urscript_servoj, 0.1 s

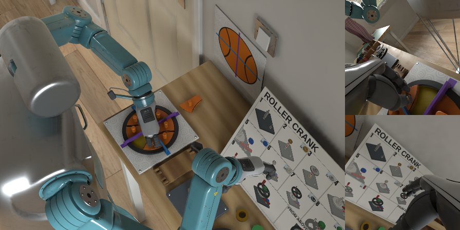R joints 41 28 -9 126 30 -115 26, 476 -263 234, 0 0 -100, 100 0 0, 96, tips 15 -12 123, 21 106 124, 4 106 125. L joints 46 41 -70 120 64 -57 -25, 320 49 37, 2 -3 -100, 3 100 -3, 6, tips 15 -37 124, 21 -57 126, 4 -58 125. Torso joints 331. Camera 130 -782 1576, 16 49 -86, 93 -37 -4
servoj([0.7168, 0.4904, -0.1611, 2.1973, 0.5319, -2.0112, 0.4465]) # right
rq_move(0) # right
set_thumb([0.015, -0.012, 0.123]) # right
set_index([0.021, 0.106, 0.124]) # right
set_middle([0.004, 0.106, 0.125]) # right
servoj([0.8000, 0.7116, -1.2260, 2.0987, 1.1240, -1.0029, -0.4307]) # left
rq_move(240) # left
set_thumb([0.015, -0.037, 0.124]) # left
set_index([0.021, -0.057, 0.126]) # left
set_middle([0.004, -0.058, 0.125]) # left
set_torso([0.331])

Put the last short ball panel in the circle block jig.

servoj([0.7978, 0.7048, -1.2291, 2.0912, 1.1179, -1.0008, -0.4310]) # left
rq_move(255) # left
set_thumb([0.015, -0.041, 0.123]) # left
set_index([0.021, -0.053, 0.124]) # left
set_middle([0.004, -0.057, 0.126]) # left
